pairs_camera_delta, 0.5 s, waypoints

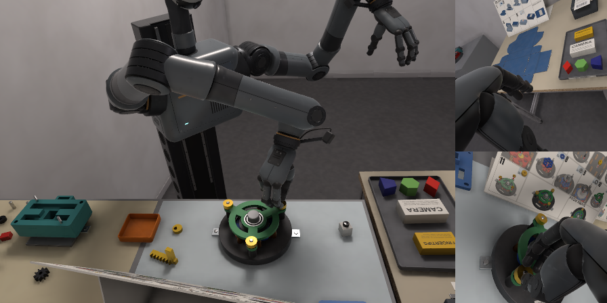R 134 120 797, 14 80 58, -65 52 -56, 8, tips 16 37 121, 25 61 123, 6 62 123, -14 43 57. L 478 -287 949, 12 80 58, -52 -45 73, 96, tips 17 13 122, 29 -106 123, 6 -107 125, -18 -107 121. Base. Camera 663, -12 -80 -58

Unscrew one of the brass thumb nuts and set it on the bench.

R: position x=+2 y=+6 z=+1 rotation rx=-8.1 ry=-50.7 rz=-36.4 grip=-8 thumb thumb_x=+3 thumb_y=+11 thumb_z=-5 index index_x=+0 index_y=-5 index_z=-1 middle middle_x=+0 middle_y=-5 middle_z=-2 ring ring_x=+0 ring_y=-1 ring_z=+0 | L: position x=+1 y=+2 z=-1 rotation rx=+0.1 ry=+0.0 rz=+0.0 | base forward=+0 left=+0 turn_left=+0.0
